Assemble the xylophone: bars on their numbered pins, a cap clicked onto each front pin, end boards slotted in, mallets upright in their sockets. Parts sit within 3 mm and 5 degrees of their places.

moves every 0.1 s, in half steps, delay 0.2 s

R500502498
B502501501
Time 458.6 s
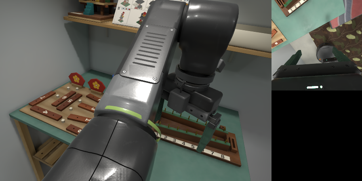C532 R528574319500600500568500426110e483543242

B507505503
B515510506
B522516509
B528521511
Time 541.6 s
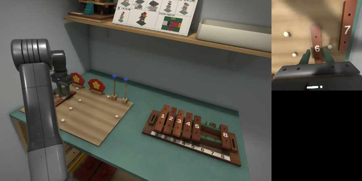C532 R406649461500600500408500540046e426556375

hold
hold
R503512496
R503524496
R503526496
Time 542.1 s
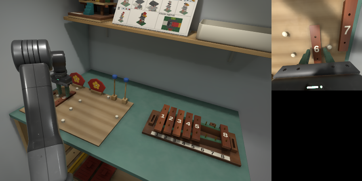C532 R406649461500600500408500540046e426556376

R501520497
R501512497
hold
hold
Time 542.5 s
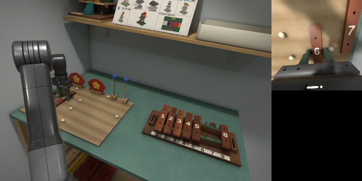C532 R406654461500600500408500540046e425557377

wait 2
R501500497500500500460
R501500497500500500460
R502500499500500500460
R502500499500500500460
hold
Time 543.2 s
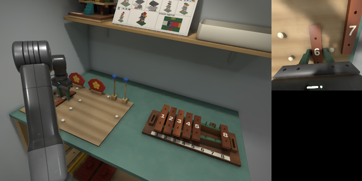C532 R406654461500600500408500540033e425557377

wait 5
R501484497
R505468496
R518450492501506502500
R539442484501512502500
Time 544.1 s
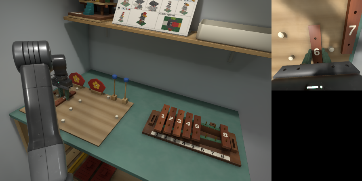C532 R406652461500600500408500540033e426556376

R565446474500522500500
R586458467499534498500
R598470463500542500500
R602482463500548500500
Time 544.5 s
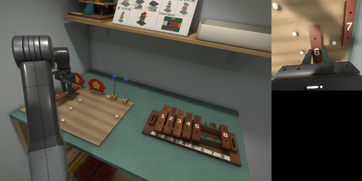C532 R417641457500600500414500552033e434549368

R602490463499550498500
R602494463499550498500
R603494461500550500500
R603494461500550500500
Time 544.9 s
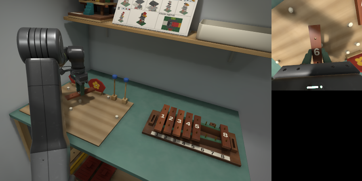C532 R439637449500600500439500579033e444542361

R601494462500548500500
R602494463499548498500
R604494463499550498500
R603494461500550500500
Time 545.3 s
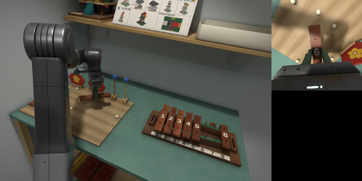C532 R462635441499600500473500596033e453539355

R601496462500550500500
R602496463499550498500
R602494463499550498500
R603494461500550500500
